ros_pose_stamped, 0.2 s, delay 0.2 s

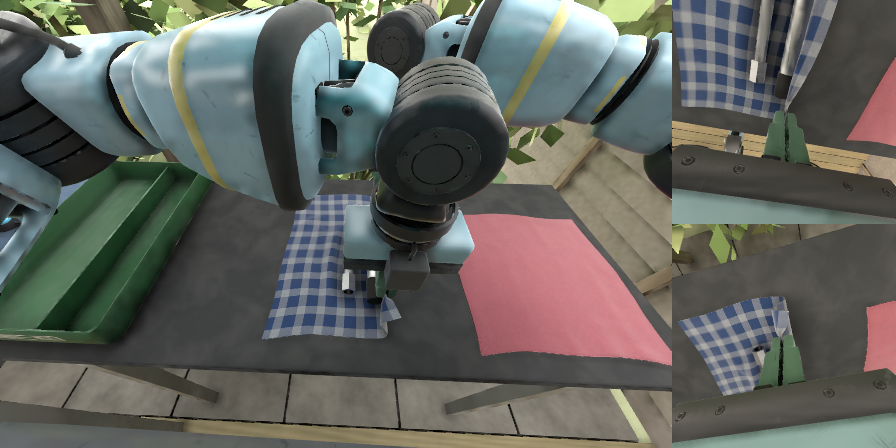R 581 -60 930, 0 0 -100, 0 -100 0, 2. L 370 -53 930, 0 0 -100, -1 -100 0, 2. Base. Head 3 49. Camera 219 4 1218, 66 3 -75, 5 -100 0
right_pose: {position: {x: 0.5805, y: -0.0604, z: 0.9304}, orientation: {x: 1.000, y: 0.001, z: 0.002, w: 0.001}}
right_gripper: {position: 0.0021}
left_pose: {position: {x: 0.3700, y: -0.0527, z: 0.9300}, orientation: {x: 1.000, y: -0.005, z: -0.001, w: 0.001}}
left_gripper: {position: 0.0020}
base: {forward: 0.0000, left: 0.0000, turn_left: 0.000}
head: {pan: 0.049, tilt: 0.850}

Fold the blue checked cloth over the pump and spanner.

right_pose: {position: {x: 0.5805, y: -0.0091, z: 0.9043}, orientation: {x: 1.000, y: 0.001, z: 0.002, w: 0.000}}
right_gripper: {position: 0.0000}
left_pose: {position: {x: 0.3707, y: -0.0015, z: 0.9048}, orientation: {x: 1.000, y: -0.004, z: -0.001, w: 0.000}}
left_gripper: {position: 0.0000}
base: {forward: -0.0001, left: 0.0000, turn_left: 0.000}
head: {pan: 0.048, tilt: 0.849}
